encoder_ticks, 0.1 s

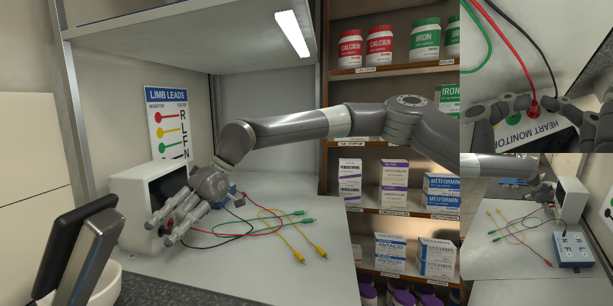R joints 9 64 81 85 -70 57 -86, 583 514 46, 7 59 -81, -78 54 33, 13, tips 0 -19 158, 30 121 160, 0 17 161, -30 119 162. Torso joints 642. Base. Camera -29 563 352, 94 -29 -19, -30 -95 -6
2145,2780,2972,3010,1246,2700,1071,13,0,-19,158,30,121,160,0,17,161,-30,119,162,642,0,0,2048

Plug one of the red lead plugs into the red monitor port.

2146,2780,2971,3015,1245,2696,1075,2,0,-14,157,30,125,157,0,11,160,-30,124,157,642,0,0,2048
